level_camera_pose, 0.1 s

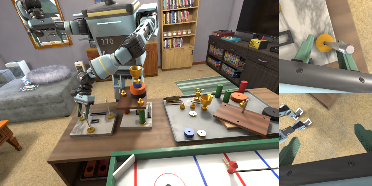R -518 101 800, 19 97 -18, -66 -1 -75, 110. L -365 460 567, -23 87 -43, -88 0 48, 46. Base. Camera 1301, -5 52 85, 100 10 0
R371525450519597482434499425110 L409615392477587457412500548046 B500500500

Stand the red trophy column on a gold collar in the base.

L409608392477587457412500548046
